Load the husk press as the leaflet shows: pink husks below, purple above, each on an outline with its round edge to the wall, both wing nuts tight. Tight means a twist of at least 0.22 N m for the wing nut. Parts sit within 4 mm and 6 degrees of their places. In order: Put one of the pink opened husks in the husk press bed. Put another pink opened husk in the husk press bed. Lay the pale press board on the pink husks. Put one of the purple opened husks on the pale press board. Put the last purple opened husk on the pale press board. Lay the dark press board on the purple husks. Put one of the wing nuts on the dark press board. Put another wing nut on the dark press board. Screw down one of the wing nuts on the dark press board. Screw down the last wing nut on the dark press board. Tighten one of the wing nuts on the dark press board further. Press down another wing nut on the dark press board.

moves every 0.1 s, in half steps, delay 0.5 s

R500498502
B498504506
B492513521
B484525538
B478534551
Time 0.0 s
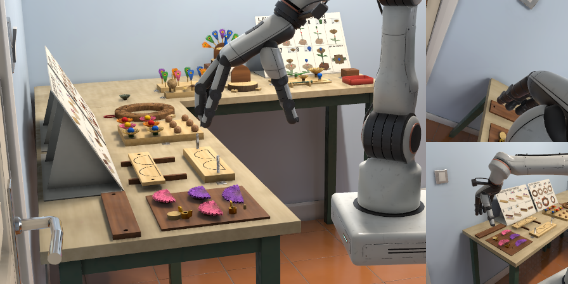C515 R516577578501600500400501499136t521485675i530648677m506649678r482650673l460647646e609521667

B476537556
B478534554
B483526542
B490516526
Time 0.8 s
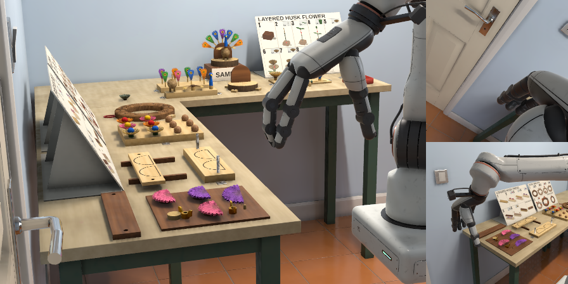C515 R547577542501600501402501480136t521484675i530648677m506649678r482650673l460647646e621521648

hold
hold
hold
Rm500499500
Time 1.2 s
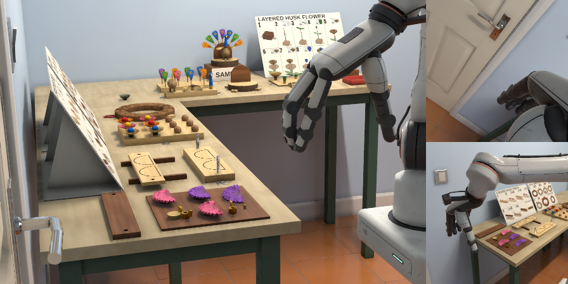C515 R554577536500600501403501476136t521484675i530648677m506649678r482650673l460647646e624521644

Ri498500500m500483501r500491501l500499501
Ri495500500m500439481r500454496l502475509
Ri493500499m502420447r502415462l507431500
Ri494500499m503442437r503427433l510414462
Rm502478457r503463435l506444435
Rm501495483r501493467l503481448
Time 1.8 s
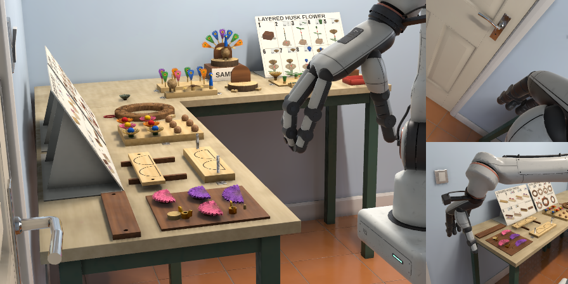C515 R554577536501600501403501476136t521484675i530648677m506649678r482650673l460647646e624521644

Rm501499491r501499492l500499479
Rr500500497l501500496
Rt500501500i500493502r500501494l500502494
R488504516t500507501i500486502
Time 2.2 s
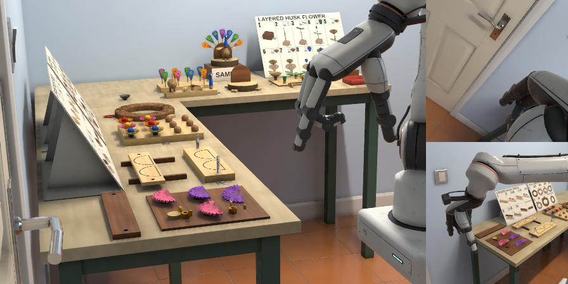C515 R554577536501600501403501476101t521484675i523648676m508566627r484563632l468572641e624521644

R475512534t500512501i500483501
R461518549t500515501i500487500
R453522559t500513500i500488500l501500500
R449524563500498502500t500512500i500487500
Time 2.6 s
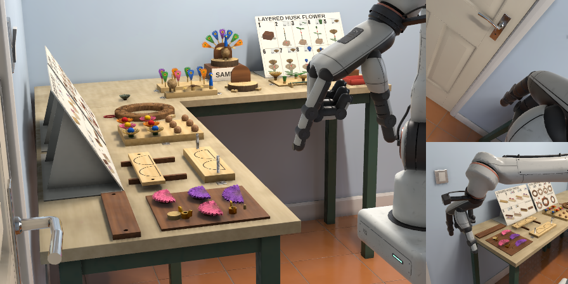C515 R554577536501600501403501476099t521484675i521648676m509562608r486556600l470554590e624521644

R447524565t500513500i500487500
R449524565t500512500i500488492
R449526565t500511500i501488485
R449526565500500502500t500509496i502489481
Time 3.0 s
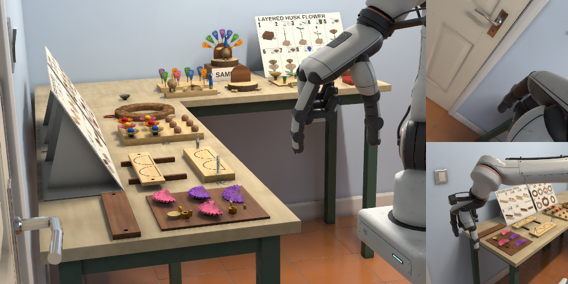C515 R549579542501600501403501476077t522497677i522629678m509562606r486557594l469556584e626521647

R449524565t500510489i501496491
R449524565t501510481i501497494
R449526565t500506486
R447526565502500502500t501504490i500499498
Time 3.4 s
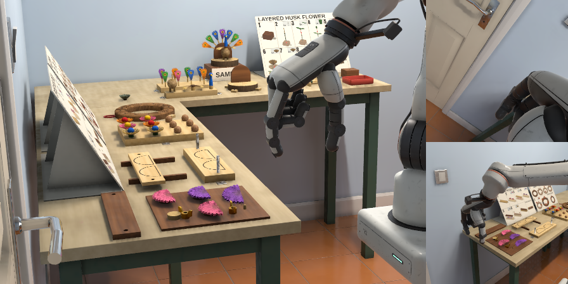C515 R539584554501600500403501475055t522511677i522615677m509562606r486557594l470556585e631522651

R447526565t500501499i500499499m500500499
R449524563500500504500t500503500i500497499m500500497r500500498l500500498
R451524563t500502498i500501500m499500500r500499500l500499500
R449526563500500502500t500501498m500500501r500500501l500500501
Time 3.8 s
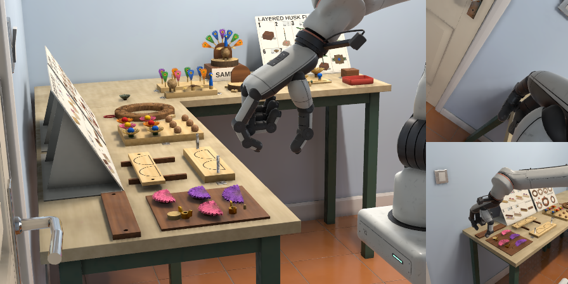C515 R527591569501600500403501474032t523528665i523601659m509562606r486557594l470556585e635523650

R449526563502498502500t501500498i500502501r500500501
R449526563
R449524565
R449526563500500502500
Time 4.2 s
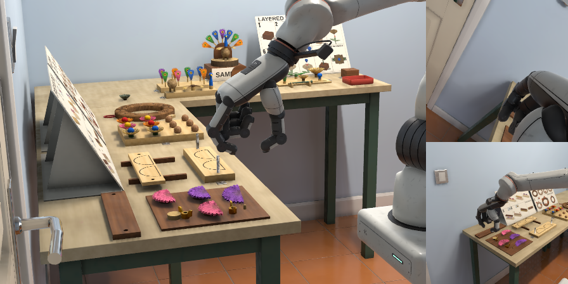C515 R515597583500600500404500474027t523532657i524599656m509562605r486557593l470556584e636522646

R449526563
R449526563
R449524563
R449526563
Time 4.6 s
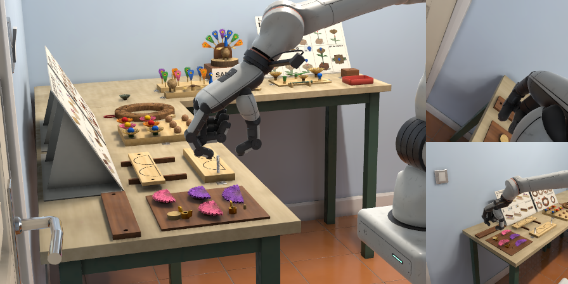C515 R505602595500600500404500472027t523533655i524601656m509562605r486557594l469556585e631521642

R451524561
R451524563500498502500
R449526563
R451524561
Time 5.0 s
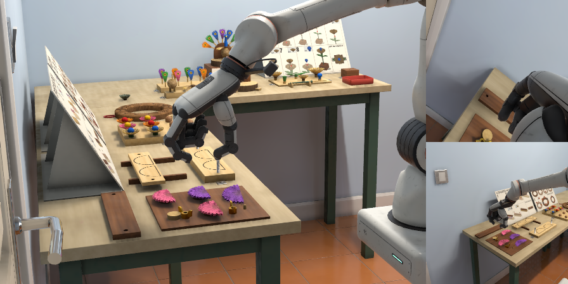C515 R492608611500600499404500472027t524533655i524601657m509562605r486557594l469556585e622521639

R453524559502500504500
R461518547
R475512532
R490504516
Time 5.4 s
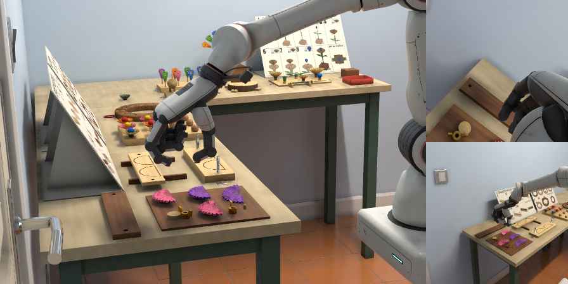C515 R480614625500600499404500471027t524533655i524601657m509562605r486557594l469556585e610522639

hold
hold
R502498498
hold
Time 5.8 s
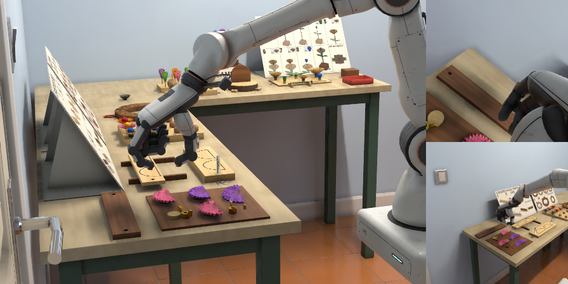C515 R470620637499600499404499470027t524533655i524601657m509562605r486557594l469556585e599524641

hold
R502496500
hold
hold
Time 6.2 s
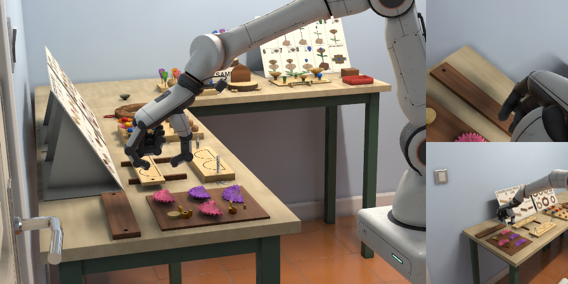C515 R468620640498600499404498471027t524533655i524601657m509562605r486557594l469556585e597524642

hold
R502518500
R500538500
R498550500
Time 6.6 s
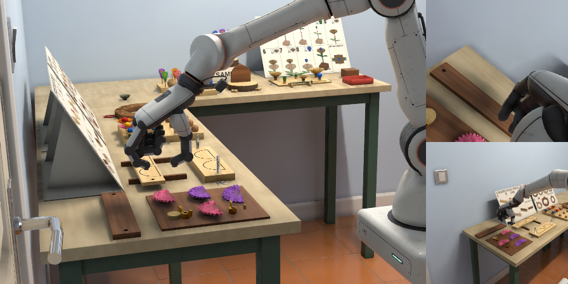C515 R468620639498600500404498471027t524533655i524601657m509562605r486557594l469556585e597524642

R498554500500502500500
R500556502
R500552502
R500540502
R500524500
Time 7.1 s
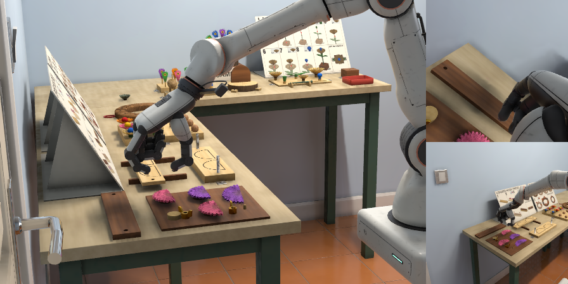C515 R468624639498600500404498471027t524533655i524601657m509562605r486557594l469556585e596525642

R502510500
hold
hold
Rt500502500i500497500
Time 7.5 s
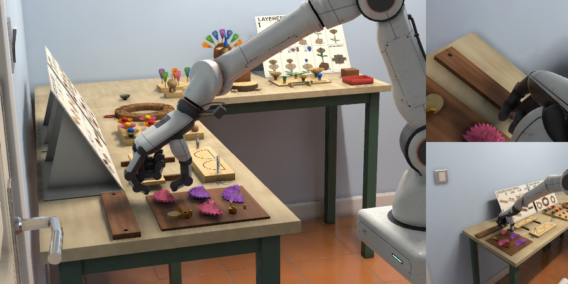C515 R468637639499600500404499472027t524533655i524601657m509562605r486557594l469556585e591527642

Ri500495500
Ri500495500
Rt500503499i500499499
Rt500505499i500498498m500500497r500500497l501500498
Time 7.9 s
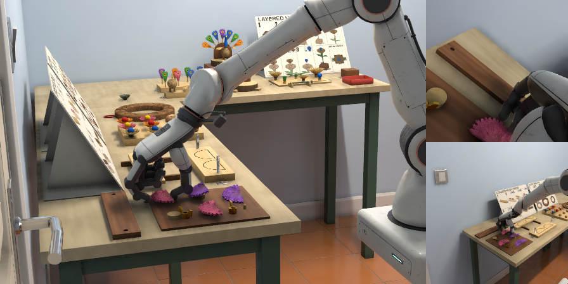C515 R467640640499600500404499472027t524533655i524601657m509562605r486557594l469556585e589527643

Rt500507499i500497498m500499495r500500496l501501496
Rr500500496
Ri501496499m500500495r500500496l501501496
Rm500500495r500500496l501501497
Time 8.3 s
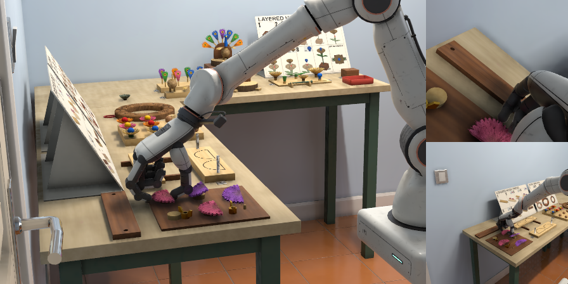C515 R468640640499600500404499472025t524533655i524597657m509562605r486557594l469556585e589527643

Rm500500496r500501496l501501497
Ri500496499m500500496r500501496l500501497
Rm500500496r500501496l500501497
R502484504m500500496r500501496l500501497
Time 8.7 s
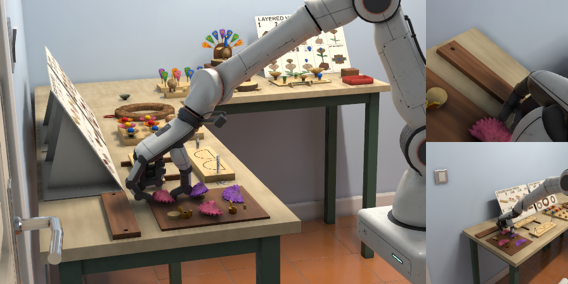C515 R468640640499600500404499472023t523535655i524597656m509561601r486557590l470556581e589527643

R504460508m500501497r500501496l500501497
R508436522
R511420540500502500500t501505498m500502498r499502498l500501498
R517432562
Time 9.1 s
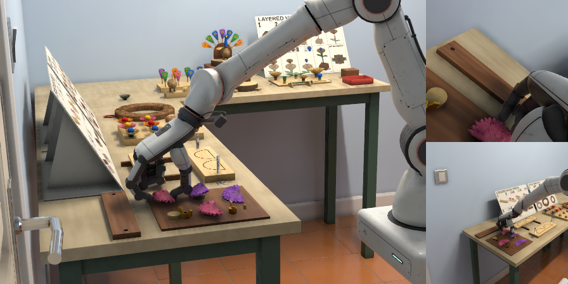C515 R468640640498600500404498472023t523535655i524597656m509561595r486558586l470558577e589527643

R525458586
R528482598
R528494602500502498500
R528500602
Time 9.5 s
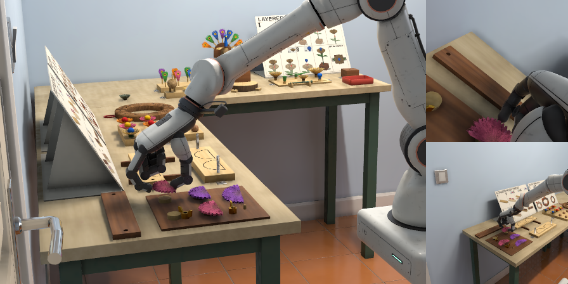C515 R468632642498600500404498472023t523535655i524598656m509562591r486559581l469559573e593526643

R528502602
R530502603500502498500
R528498600
R528498602
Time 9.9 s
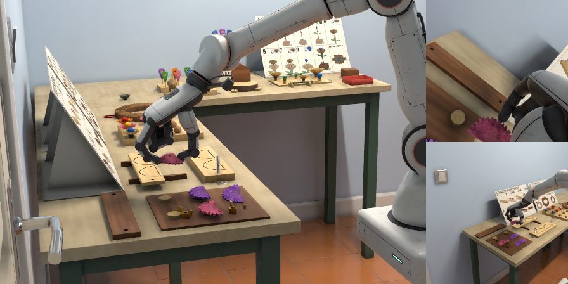C515 R473622659498600500404498472024t524536654i524598656m509563590r486560580l469560572e598524646

R528500600
R528504600502502498500
R528510598
R526524590
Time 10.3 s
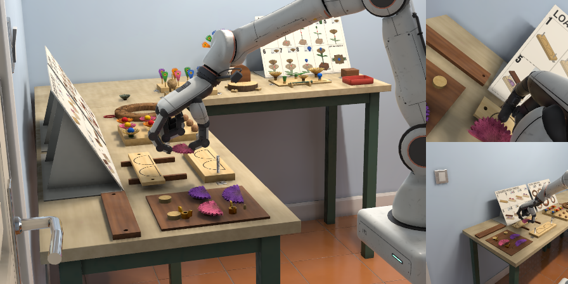C515 R479623681498600499404498474024t524536654i524598656m509563590r486560580l469560572e598525651

R523544578502502500500
R515552554
R509542530
R506526514
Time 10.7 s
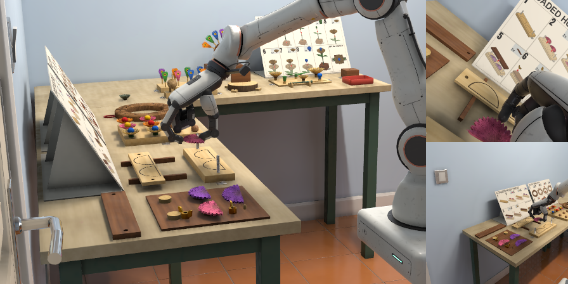C515 R484622701498600499403498474024t524536654i524598656m509563590r486560580l469560572e595527659

hold
hold
hold
hold
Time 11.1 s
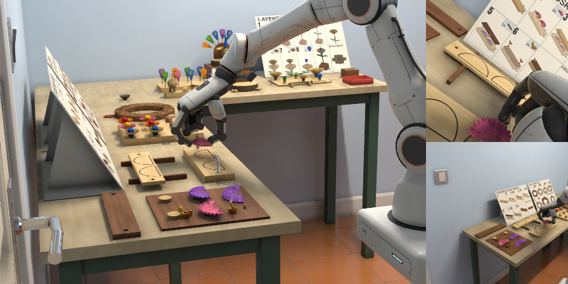C515 R490631721498600499403498475024t524536654i524598656m509563590r486560580l469560572e591531668

R508502500500508500500
R514504500500514500500
R512506500500510500500
R508508500500504500500t500504499i501497499r500501499
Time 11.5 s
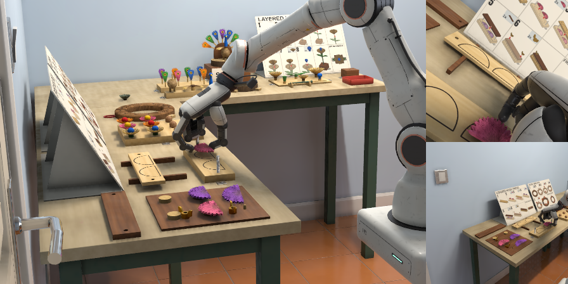C515 R490635723498600499403498475024t524536654i524598656m509563590r486560580l469560572e590532669

R504506500t500501500i500499500r500501500
Rt500499500i500501500r500499500
Rt500498500r500499500
Rt500498500i500501500
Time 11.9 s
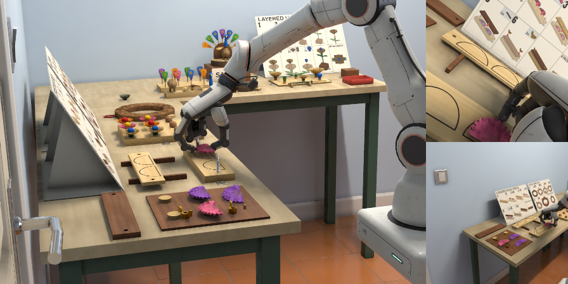C515 R492635723498600499402498481024t524536654i524598656m509563590r486560580l469560572e592531668

Ri500501500
hold
Rm500500501r500500501l500500501
Rm500499507r500500505l500499502
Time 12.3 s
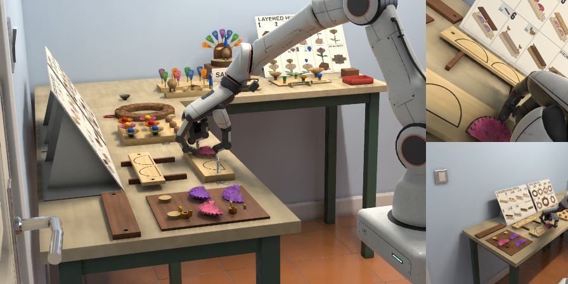C515 R492637723498600499402498483025t524535655i524599657m509563590r486560580l469560572e592531668

Rm500499508r500499505l500498504
Rm500500509r500498510l501497508
Rm500500508r500498507l501498504
R502498496500494500500m500499507r500499506l501500502
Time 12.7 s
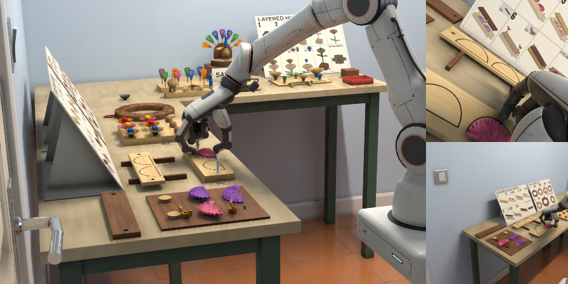C515 R492637723499600499402498482027t524533655i524600657m509563590r486559580l469560572e592531668

R504498494500486500500t500505500i500497500r500500504l501499505
Rt500507500i500495500
Ri500495500
R500498498i500495500
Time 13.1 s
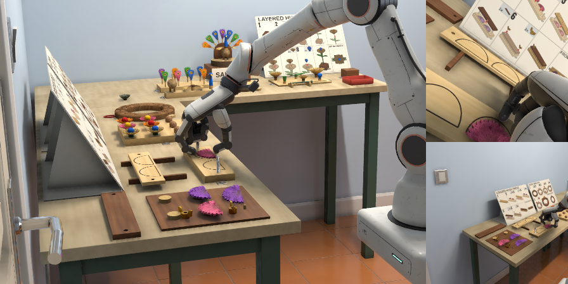C515 R492637723499600499402498482027t524533655i524600657m509562598r486558586l469557577e592531668

Rt500500499i500498499r500500499
Rt501503498i501496498m500500496r500500496l500500497
Rm500499495l501501496
R502496498t501505498i501495498m500500495r500500496
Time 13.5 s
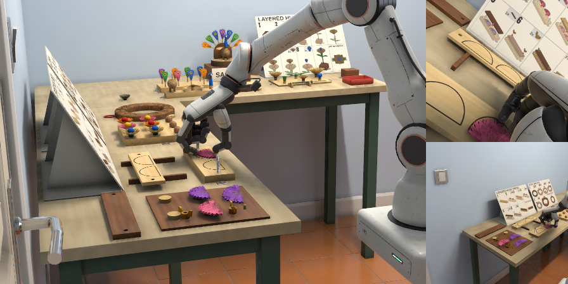C515 R493637723499600499403498476021t524537655i524597657m509561605r486557594l470556584e591532669

R502492498m500500495r500500496l501501496
Rm500500496r500500496
Rm500500496r500501496l500501497
Rm500500496r500501496l500501497
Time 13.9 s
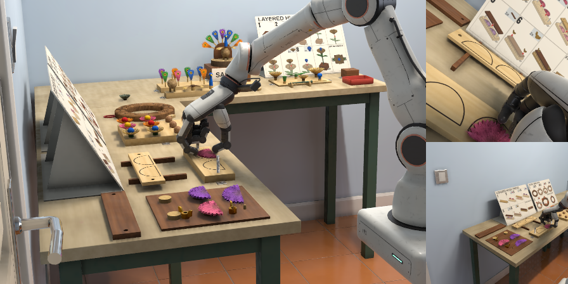C515 R493637723499600499403498476021t524536655i524596657m509561604r486557592l470556584e591532669

Rm500500496r499501496l500501497
R500498500m500501496r499501496l500501497
R494502500
R488506500500502500500t500504499i500496499
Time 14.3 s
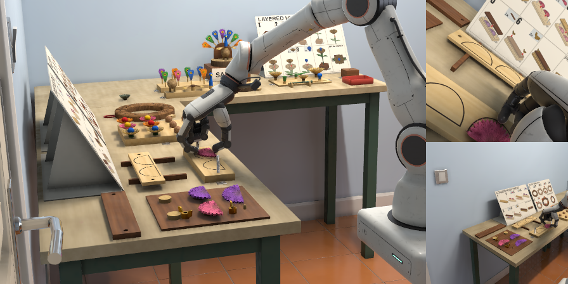C515 R493636723499600499403498476021t524536655i524596656m509561598r486557588l470557579e592531668

R492504500t500501500i500499500m500500501r500500501
Rt500499500i500501500m500499502l500499501
Rt500499500i500502500
Rt500498500i500503500
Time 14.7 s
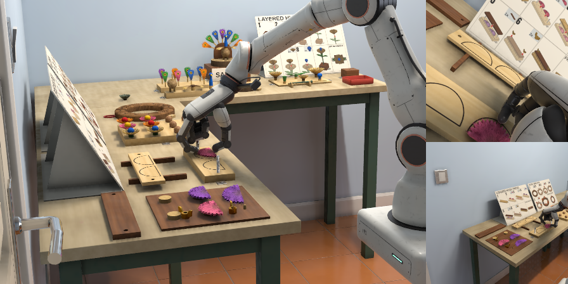C515 R493636723499600499403498476021t524536655i524596656m509562592r486558582l469559574e592532668

Rt500497500i500503500
Ri500503500m500500505r500499503l501500502
Rm500500509
Rm500500509r500499508l501498508
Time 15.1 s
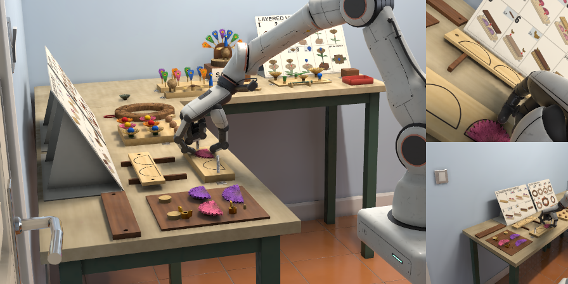C515 R491637723499600499403499477021t524536655i524596656m509562592r486558582l469559574e590532669

Rm500501507
Rt499500500r500500506
Rl500500502
Rm500500501r500500502l500500502
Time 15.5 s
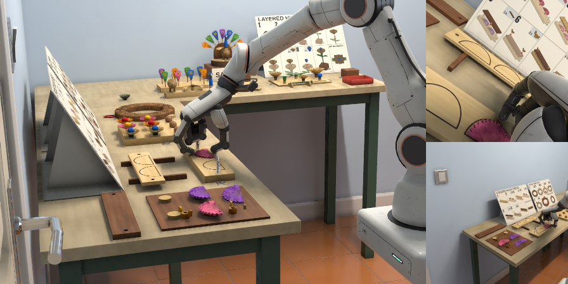C515 R491637723499600499403499477026t524533655i524600656m509561594r486558583l469558575e590532669

hold
Rr500500501
R500494498
R502472494
